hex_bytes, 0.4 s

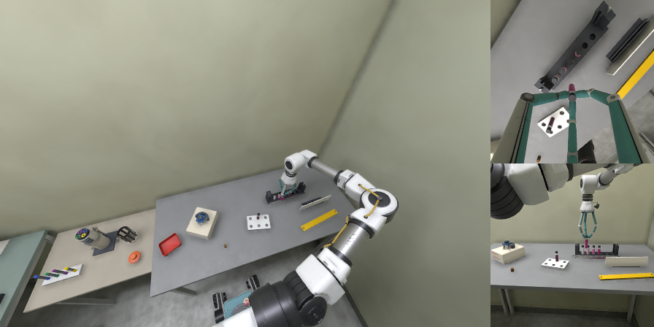R 238 894 538, -1 100 0, 48 0 -88, 11, tips 0 -12 198, 11 6 199, -10 6 199. Base. Camera 1061, 0 75 66, 100 0 0

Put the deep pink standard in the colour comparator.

C39722823800800800FFF800800800800800800800800800800800800
